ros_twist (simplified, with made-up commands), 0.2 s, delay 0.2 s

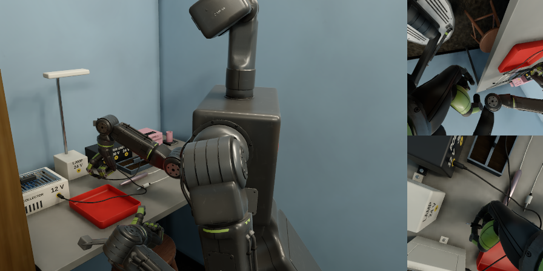R 577 -315 42, 55 44 -71, -45 -56 -69, 0, tips 17 35 107, 19 54 108, 6 45 63, -10 43 56, -22 42 51. L 261 -32 98, 11 -97 19, 12 21 97, 14, tips 17 -27 106, 17 -67 107, 7 -44 74, -10 -41 66, -22 -39 59. Base. Camera -28 733 624, 16 -93 -33, -98 -18 2

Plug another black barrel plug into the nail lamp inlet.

right_twist: {linear: {x: 0.081, y: -0.054, z: -0.040}, angular: {x: -0.01, y: 0.01, z: -0.06}}
right_gripper: {position: 0.000}
right_thumb: {thumb_x: 0.000, thumb_y: 0.000, thumb_z: 0.000}
right_index: {index_x: 0.000, index_y: 0.000, index_z: 0.000}
right_middle: {middle_x: 0.000, middle_y: 0.000, middle_z: 0.000}
right_ring: {ring_x: 0.000, ring_y: 0.000, ring_z: 0.000}
right_little: {little_x: 0.000, little_y: 0.000, little_z: 0.000}
left_twist: {linear: {x: 0.001, y: -0.002, z: 0.000}, angular: {x: 0.00, y: 0.00, z: 0.00}}
left_gripper: {position: 0.014}
left_thumb: {thumb_x: 0.000, thumb_y: 0.000, thumb_z: 0.000}
left_index: {index_x: 0.000, index_y: 0.000, index_z: 0.000}
left_middle: {middle_x: 0.000, middle_y: 0.000, middle_z: 0.000}
left_ring: {ring_x: 0.000, ring_y: 0.000, ring_z: 0.000}
left_little: {little_x: 0.000, little_y: 0.000, little_z: 0.000}
cmd_vel: {linear: {x: 0.000, y: 0.000}, angular: {z: 0.00}}
